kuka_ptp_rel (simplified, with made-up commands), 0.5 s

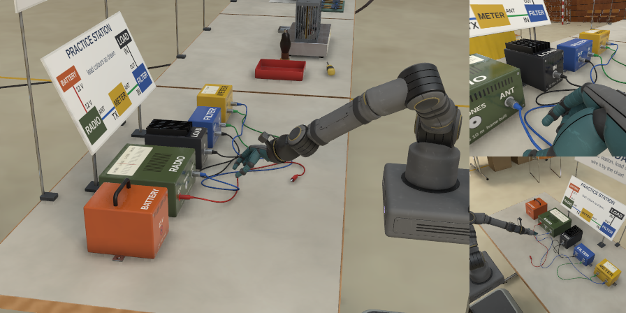R joints 103 -49 117 117 115 -8 8, 563 89 83, 69 24 -68, 34 -94 1, 22, tips 13 15 104, 13 62 105, 5 37 62. Torso joints 439. Base. Camera 293 1634 821, 16 -90 -41, -98 -18 1

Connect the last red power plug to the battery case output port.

PTP_REL {A1 7.40, A2 -15.95, A3 -14.43, A4 13.66, A5 22.74, A6 47.21, A7 -35.59}
GRIP(15.2)
SET_thumb({thumb_x 0.2, thumb_y 5.0, thumb_z 0.0})
SET_index({index_x 0.6, index_y -5.4, index_z -0.5})
SET_middle({middle_x 1.0, middle_y -0.1, middle_z 0.0})
